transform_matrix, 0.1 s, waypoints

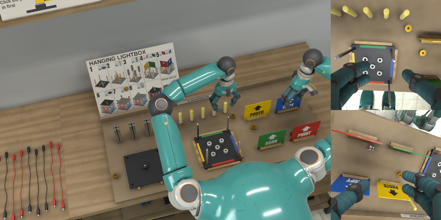R 401 -307 243, 0 17 -99, -32 93 16, 49, tips 0 -34 146, 12 33 146, -12 33 146. L 471 -37 226, 0 0 -100, 1 -100 0, 49, tips 0 34 145, 12 -33 146, -12 -33 146. Base. Camera -558 350 1549, 63 -8 -77, -22 -97 -8
right matrix: -0.946 -0.324 0.002 0.401 -0.319 0.933 0.167 -0.307 -0.056 0.158 -0.986 0.243; gripper: 0.049; thumb: 0.000 -0.034 0.146; index: 0.012 0.033 0.146; middle: -0.012 0.033 0.146
left matrix: 1.000 0.009 0.000 0.471 0.009 -1.000 0.001 -0.037 0.000 -0.001 -1.000 0.226; gripper: 0.049; thumb: 0.000 0.034 0.145; index: 0.012 -0.033 0.146; middle: -0.012 -0.033 0.146
base: 0.000 0.000 0.000

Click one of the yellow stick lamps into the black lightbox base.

right matrix: -0.903 -0.429 0.000 0.421 -0.428 0.901 0.070 -0.295 -0.031 0.063 -0.998 0.237; gripper: 0.050; index: 0.012 0.033 0.147; middle: -0.012 0.033 0.147
left matrix: 1.000 0.000 0.000 0.471 0.000 -1.000 0.000 -0.037 0.000 0.000 -1.000 0.226; gripper: 0.050; index: 0.012 -0.033 0.147; middle: -0.012 -0.033 0.147
